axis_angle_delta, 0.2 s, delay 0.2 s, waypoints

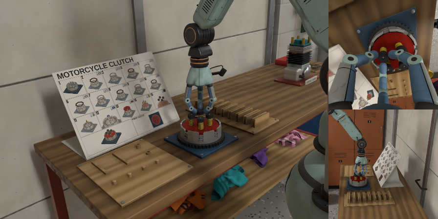R 452 -18 948, 0 0 -100, -66 75 0, 26, tips 0 -21 146, 18 11 146, -18 10 147. Base. Camera -214 694 1334, 72 -59 -37, -65 -75 -6

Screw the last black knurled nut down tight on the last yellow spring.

position: 0.0 0.0 -0.5; rotation: -0.01 -0.01 1.00 36.7; thumb: 0.0 0.0 0.0; index: 0.0 0.0 0.0; middle: 0.0 0.0 0.0
base: 0.0 0.0 0.0
